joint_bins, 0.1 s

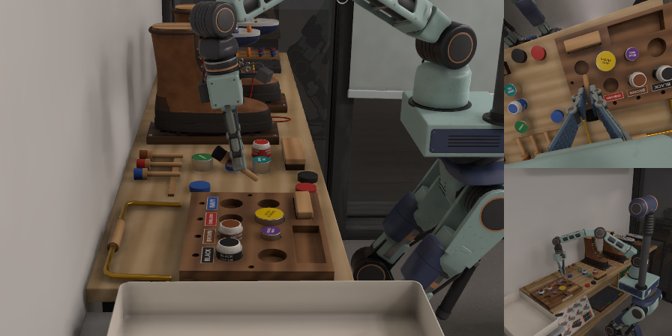R joints -24 54 22 56 -12 81 42, 520 361 131, -17 -1 -99, 1 100 -1, 10. Torso joints 330. Base. Camera 536 1825 687, -3 -93 -37, -100 3 1

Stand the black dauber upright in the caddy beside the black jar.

119 125 124 131 121 116 137 0 128 128 128 128
